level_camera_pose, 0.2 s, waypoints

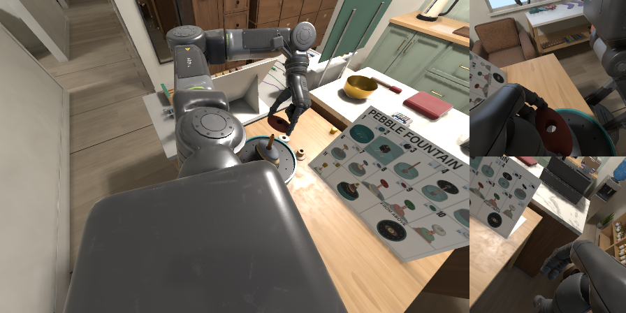R 426 301 -265, -8 99 12, 82 0 57, 30, tips 15 24 124, 24 69 125, 6 70 125, -10 40 66, -22 40 60. L 143 354 367, -40 89 -23, -52 -1 86, 52, tips 15 -3 125, 16 -94 127, 6 -45 62, -10 -43 56, -22 -42 51. Base. Head 75 56. Camera 605, 0 83 55, 100 0 0
R606575184492599512582500557030t500500500i500500500m500500500r500500500l500500500 L536589342460589477448499586052t500500500i500500500m500500500r500500500l500500500 B500500500 E500500

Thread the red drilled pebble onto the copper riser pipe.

Rt500499500 L532590337456588483464500593036t501480500i501517502l501500500
